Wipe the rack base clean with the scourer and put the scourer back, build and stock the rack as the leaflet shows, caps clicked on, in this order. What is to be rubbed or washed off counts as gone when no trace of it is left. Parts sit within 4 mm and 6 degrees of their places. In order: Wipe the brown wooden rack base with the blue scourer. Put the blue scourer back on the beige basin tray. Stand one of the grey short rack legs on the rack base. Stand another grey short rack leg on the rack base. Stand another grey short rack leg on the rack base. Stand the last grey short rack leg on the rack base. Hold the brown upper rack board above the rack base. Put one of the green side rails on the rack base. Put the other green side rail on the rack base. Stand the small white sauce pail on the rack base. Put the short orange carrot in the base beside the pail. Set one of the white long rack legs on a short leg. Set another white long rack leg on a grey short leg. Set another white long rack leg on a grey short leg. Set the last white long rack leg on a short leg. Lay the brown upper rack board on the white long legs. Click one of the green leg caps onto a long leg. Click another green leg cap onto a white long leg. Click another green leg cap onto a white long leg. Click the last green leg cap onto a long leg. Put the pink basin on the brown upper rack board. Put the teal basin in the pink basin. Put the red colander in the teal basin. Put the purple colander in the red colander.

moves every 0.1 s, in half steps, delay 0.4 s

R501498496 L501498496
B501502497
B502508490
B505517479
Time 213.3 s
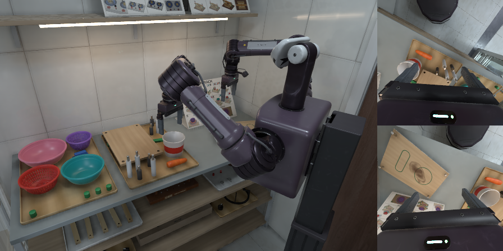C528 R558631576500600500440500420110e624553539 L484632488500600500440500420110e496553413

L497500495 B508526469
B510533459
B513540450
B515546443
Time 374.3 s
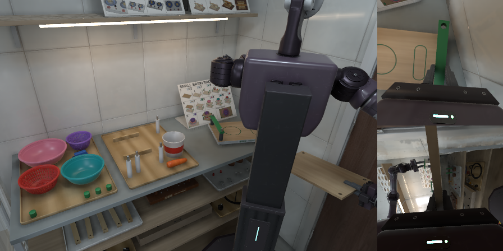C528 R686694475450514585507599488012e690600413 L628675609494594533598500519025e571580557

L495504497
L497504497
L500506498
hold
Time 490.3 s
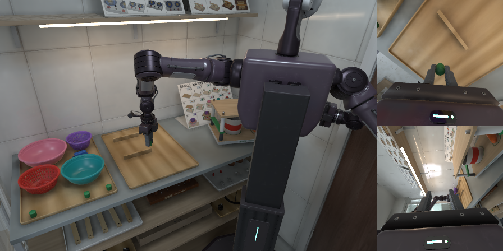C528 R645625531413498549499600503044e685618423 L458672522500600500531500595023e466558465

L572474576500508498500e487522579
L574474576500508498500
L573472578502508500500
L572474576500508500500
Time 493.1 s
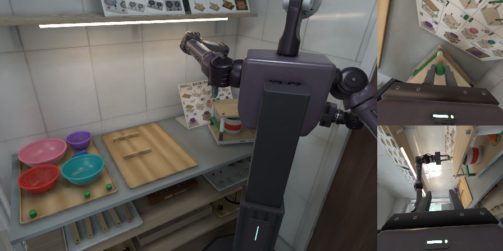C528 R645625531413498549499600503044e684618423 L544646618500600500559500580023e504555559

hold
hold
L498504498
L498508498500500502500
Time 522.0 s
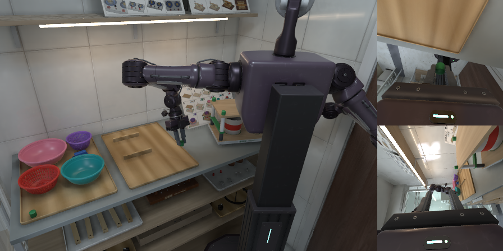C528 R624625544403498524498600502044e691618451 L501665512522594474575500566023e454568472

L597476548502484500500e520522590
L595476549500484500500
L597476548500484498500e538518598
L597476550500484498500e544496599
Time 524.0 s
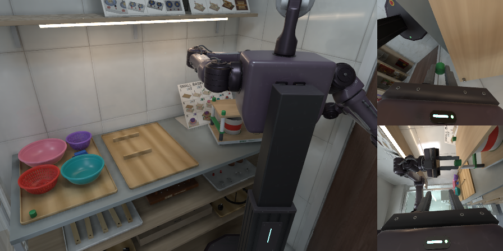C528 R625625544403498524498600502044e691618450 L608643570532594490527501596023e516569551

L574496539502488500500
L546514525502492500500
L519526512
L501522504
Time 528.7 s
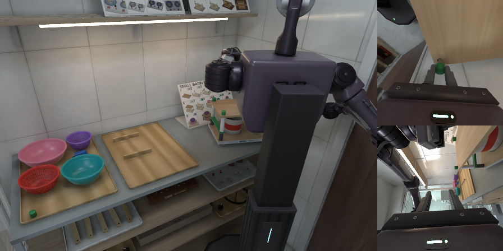C528 R625625544403498524498600502044e691618450 L636648585533594496511501599023e550571549

L495490497
L489492496
L487496495500502500500
L491498496
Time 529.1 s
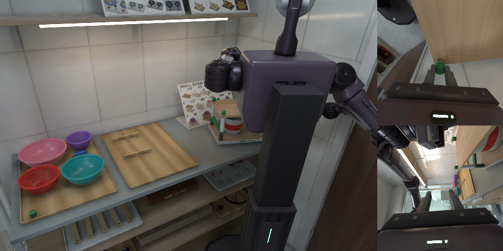C528 R625625544403498524498600502044e691618450 L636647585533594496511500599023e550570549

L495500497
L497504497
L499508496
L499510496
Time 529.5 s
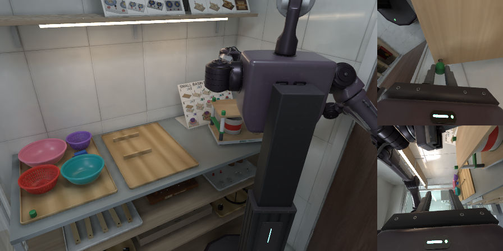C528 R625625544403498524498600502044e691618450 L634647585533594495512500599023e548570549

L498510498
L495514497
L497498497
hold
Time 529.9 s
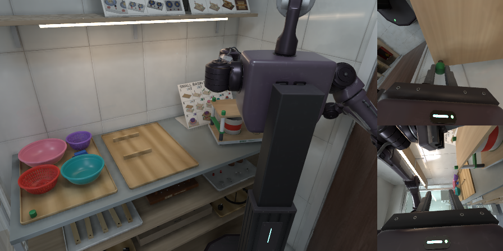C528 R625625544403498524498600502044e691618450 L634648585533594496512500599023e548571549

hold
L497498497
hold
hold
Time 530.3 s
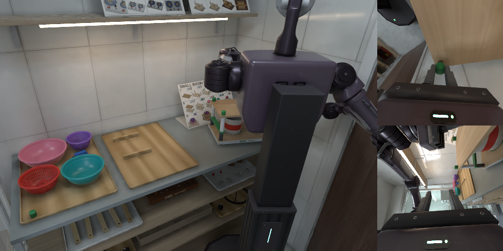C528 R625625544403498524498600502044e691618450 L634648585533594495512500599023e549571549

L496496499
L498494502
L500490502
L500492500
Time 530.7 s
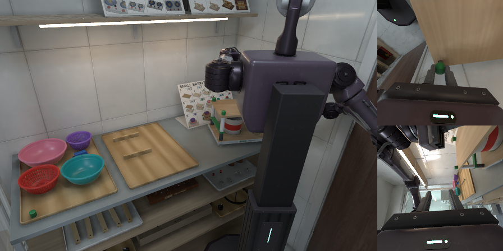C528 R625625544403498524498600502044e691618450 L634648585533594496512500599023e548571549

L500494498
L497500497
L497506497
L497510497
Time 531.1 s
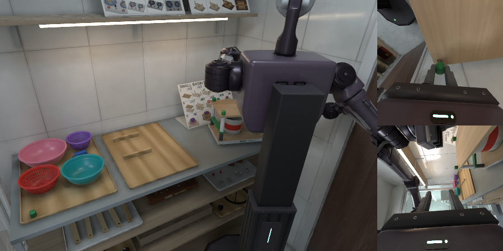C528 R625625544403498524498600502044e691618450 L634647586533594495512501599023e549570549

L497510497
L495510497
L495514497
L498498498
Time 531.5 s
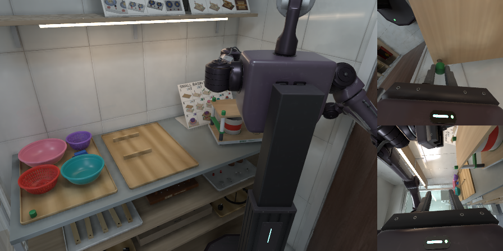C528 R625625544403498524498600502044e691618450 L635648586533594495512501599023e549571549

hold
hold
hold
hold
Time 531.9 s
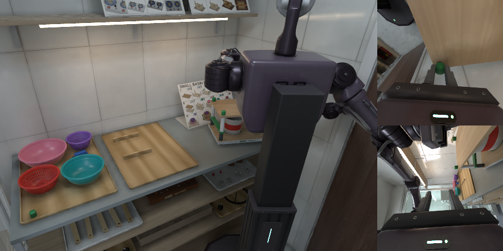C528 R625625544403498524498600502044e691618450 L635649586533594495512501599023e550571549

hold
hold
L496494499
L496490499502500500500
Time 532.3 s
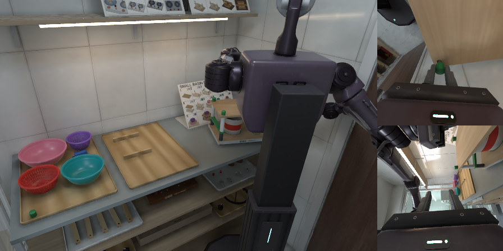C528 R625625544403498524498600502044e691618450 L635648586533594495512501599023e549571549

L497490495
L497494488
L499496488
hold
L497500495
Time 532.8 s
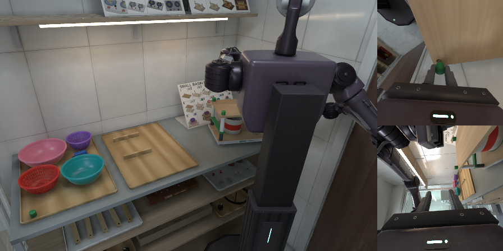C528 R625625544403498524498600502044e691618450 L634647586533594496512500599023e549570549

L497506497
L498510498
L498510498
L497510497
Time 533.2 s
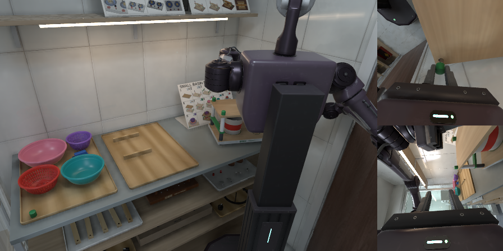C528 R625625544403498524498600502044e691618450 L635647585533594496512500599023e548570549

L495516497
L497498497
hold
hold
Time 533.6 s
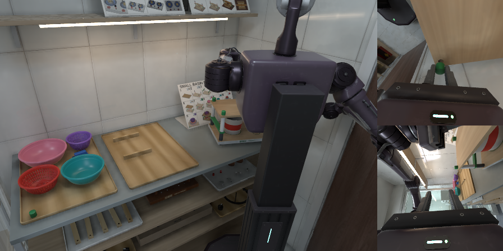C528 R625625544403498524498600502044e691618450 L635648585534594496512499599023e548571549

hold
hold
hold
L493476497
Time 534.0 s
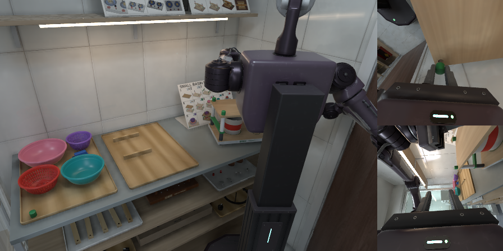C528 R625625544403498524498600502044e691618450 L635648585533594496512500599023e549571549

L488456503
L469468517
L449492530
L433506539
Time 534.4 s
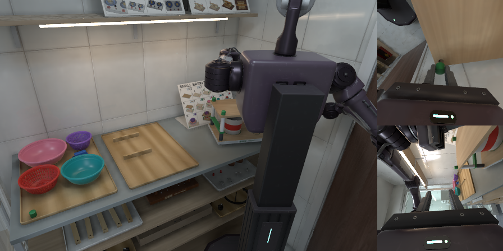C528 R625625544403498524498600502044e691618450 L634646585533594496512500599023e548570549

L427512543498500500500
L449522528
L476528511
L492520502
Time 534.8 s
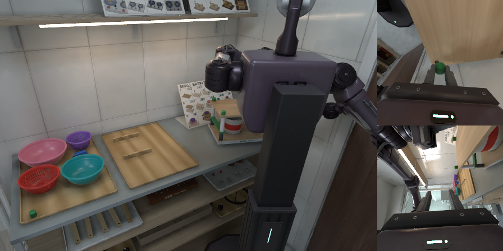C528 R625625544403498524498600502044e691618450 L625643591533594496512500599023e541568551

hold
hold
hold
hold
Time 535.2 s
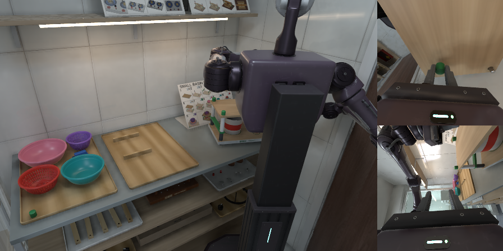C528 R625625544403498524498600502044e691618450 L618648595533594495512501599023e538571551

hold
hold
L497498497
hold
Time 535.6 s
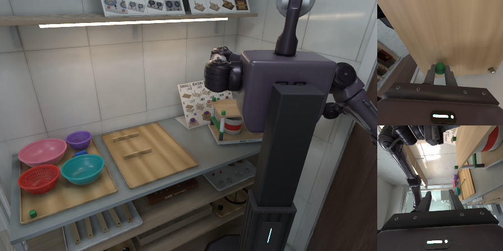C528 R625625544403498524498600502044e691618450 L618648595533594495512501599023e538571551

hold
L497500497
L498504498
L498508498502500500500
L500510498
L499510496
L497510497
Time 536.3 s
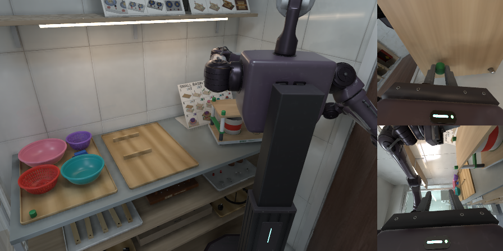C528 R625625544403498524498600502044e691618450 L618648596533594495512501599023e538571551

L497510497
L497510497
L497510497
L497498497
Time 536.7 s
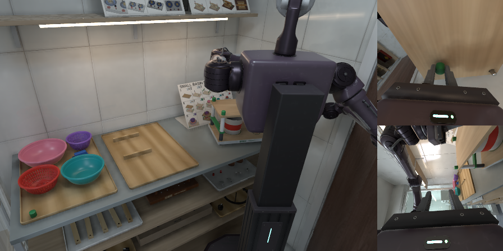C528 R625625544403498524498600502044e691618450 L618651596533594496512500599023e539572551

hold
hold
hold
hold
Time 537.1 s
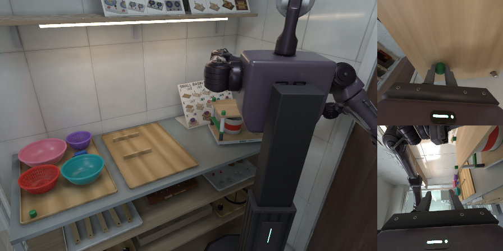C528 R625625544403498524498600502044e691618450 L618652596534594496512500599023e538573551

hold
L497498497500500500519
L498496498
hold
hold
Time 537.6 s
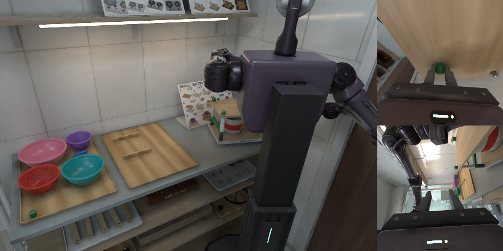C528 R625625544403498524498600502044e691618450 L618652596533594496512500599023e539573551

hold
L497494497
L497472497
L497450497
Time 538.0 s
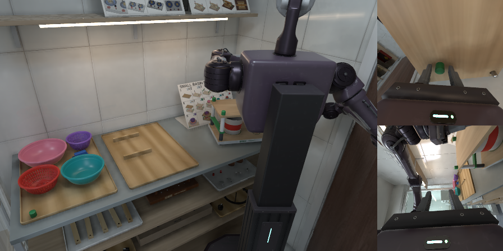C528 R625625544403498524498600502044e691618450 L618652596533594496512500599042e539573551

L497442497
L497450497
L497470497
hold
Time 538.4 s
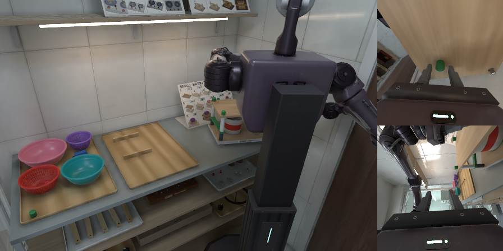C528 R625625544403498524498600502044e691618450 L618646596533594496512500599042e538570551

hold
hold
hold
hold
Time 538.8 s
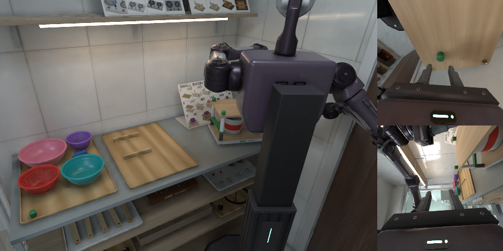C528 R625625544403498524498600502044e691618450 L618639596533594496512500599042e538566551

hold
B500501501
B500502503
B499504505
B499505506
B499506507
B499507508
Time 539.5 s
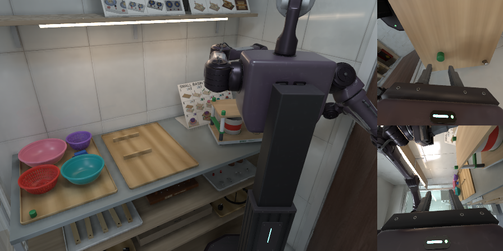C528 R624625544403498524498600502044e691618451 L617639596533594496512500599042e537566551

B499508510
B499508511
B499509511
L497498497 B499510511
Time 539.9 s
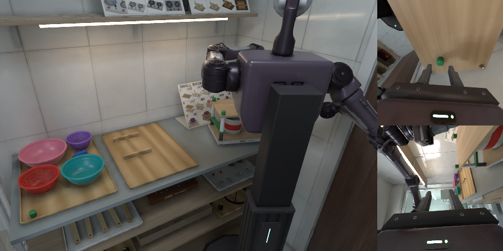C528 R620625544402498522498600502044e688618452 L611639596533594497510500600042e532567549

B499510512
B498510513
B498510513
B498510513
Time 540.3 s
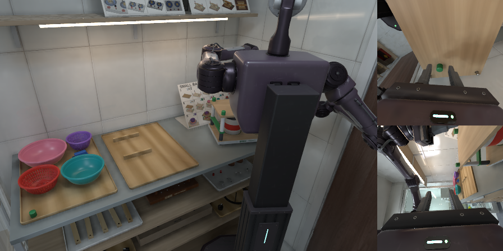C528 R613625545402498518498600502044e684618455 L603639596533594498506500600042e526567547

B499510512
B499510512
B499509511
B499508510
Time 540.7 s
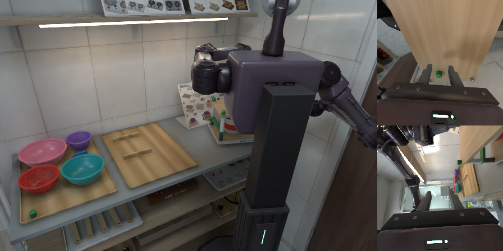C528 R605625545401498514498600502044e680618458 L593639596533594499502500600042e518566544

B499508509
B499507509
B499506507
B499505506
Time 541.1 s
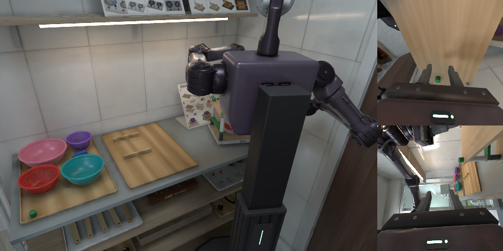C528 R598625545401498511498600502044e676618461 L584639596533594500499500600042e511566541

B499504504
B500502503
hold
hold
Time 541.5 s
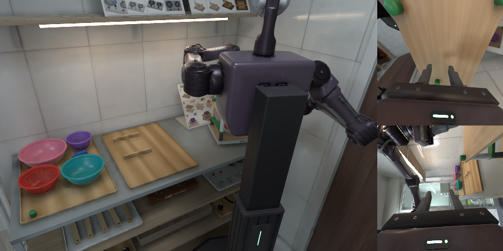C528 R593625545400498509498600502044e673618463 L578639595533594501497500600042e506566538

hold
hold
hold
hold
